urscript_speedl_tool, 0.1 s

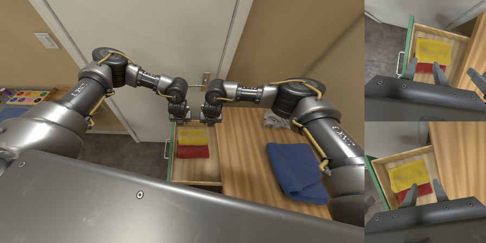R 158 598 390, 14 96 25, 99 -12 -7, 39. L 0 597 397, 9 96 26, 100 -7 -5, 39. Base. Head 12 56. Camera 1534, 0 83 56, 100 0 0

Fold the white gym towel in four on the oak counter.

speedl(in_tool([0.020, 0.093, 0.009, 0.00, 0.00, 0.00]), a=5) # right
rq_move(164) # right
speedl(in_tool([0.000, 0.000, 0.000, 0.00, 0.00, 0.00]), a=5) # left
rq_move(164) # left
set_base([0.000, 0.000, 0.00])
set_head([0.00, 0.00])
